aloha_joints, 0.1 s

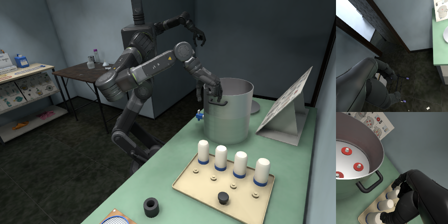R joints 130 117 -113 124 68 -77 22, 296 -512 280, -2 -1 -100, 97 -26 -2, 41, tips 15 8 124, 15 85 125, 6 43 74, -10 40 66, -21 39 60. L joints 67 83 -51 130 72 -78 47, 383 330 341, 0 0 -100, -100 0 0, 26, tips 15 -26 124, 24 -67 125, 6 -67 125, -10 -41 66, -21 -39 60. Torso joints 366. Base. Camera 143 -1261 641, -3 88 -48, 100 -2 -8
[1.176, 1.454, -0.886, 2.271, 1.259, -1.368, 0.814, 0.27, 0.015, -0.026, 0.124, 0.024, -0.067, 0.125, 0.006, -0.067, 0.125, -0.010, -0.041, 0.066, -0.021, -0.039, 0.060, 2.265, 2.049, -1.971, 2.166, 1.185, -1.350, 0.391, 0.43, 0.015, 0.008, 0.124, 0.015, 0.085, 0.125, 0.006, 0.043, 0.074, -0.010, 0.040, 0.066, -0.021, 0.039, 0.060, 0.366, 0.000, 0.000, 0.000]

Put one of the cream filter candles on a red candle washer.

[1.175, 1.454, -0.888, 2.272, 1.256, -1.367, 0.815, 0.27, 0.015, -0.026, 0.124, 0.024, -0.068, 0.125, 0.006, -0.067, 0.125, -0.010, -0.041, 0.066, -0.021, -0.039, 0.059, 2.255, 2.146, -2.015, 2.085, 1.220, -1.245, 0.162, 0.43, 0.015, 0.008, 0.124, 0.015, 0.085, 0.125, 0.006, 0.043, 0.074, -0.010, 0.040, 0.066, -0.021, 0.039, 0.060, 0.366, 0.000, 0.000, 0.000]
